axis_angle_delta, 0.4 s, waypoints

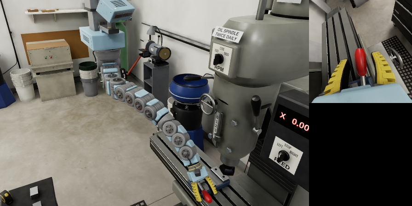R 949 145 990, 68 5 -73, -13 -97 -19, 60. Base. Camera 1460 -430 1869, -77 44 -47, 49 87 1

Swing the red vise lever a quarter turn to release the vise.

position: -0.9 -2.3 5.5; rotation: 0.00 -0.07 1.00 0.5; gripper: 8.7
base: 0.0 0.0 0.0
